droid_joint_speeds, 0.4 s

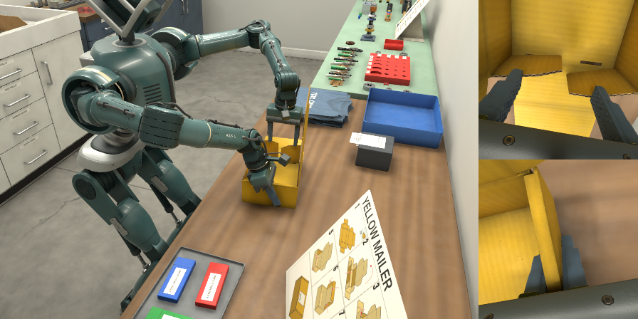R joints 101 27 -123 100 67 -52 78, 533 -101 24, 42 6 -90, 13 -99 0, 9. L joints 102 32 -110 94 100 -76 -29, 486 137 87, 1 -1 -100, -100 -3 -1, 76. Torso joints 316. Base. Camera 737 -984 746, -29 79 -54, 94 34 0

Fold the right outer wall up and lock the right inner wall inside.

[0.00, 0.01, -0.01, 0.03, -0.05, -0.02, 0.05, 0.82, -0.01, 0.00, 0.00, 0.00, 0.00, 0.00, 0.00, 0.31, 0.003, 0.000, 0.000, 0.000]
